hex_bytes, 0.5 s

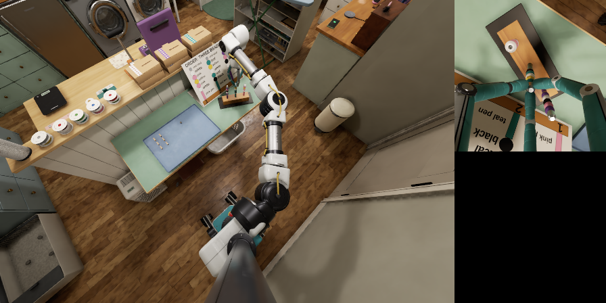R 54 787 766, 0 100 0, -74 0 -67, 7, tips 0 -9 199, 9 5 199, -9 5 199. Base. Camera 951, 0 93 36, 100 0 0

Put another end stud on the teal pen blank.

8397EA811800800800FFF800800800800800800800800800800800800
